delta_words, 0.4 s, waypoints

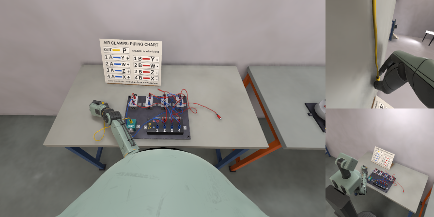R -405 798 569, -9 50 86, -100 -3 -9, 10, tips 19 36 149, 21 77 150, 8 53 90, -13 48 80. Base. Head 0 56. Camera 811, 0 83 56, 100 0 0

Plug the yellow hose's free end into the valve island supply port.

R right 1 down 4 tipaway 0 close 7t501505500i501494500m500500500r500500500 B500500500
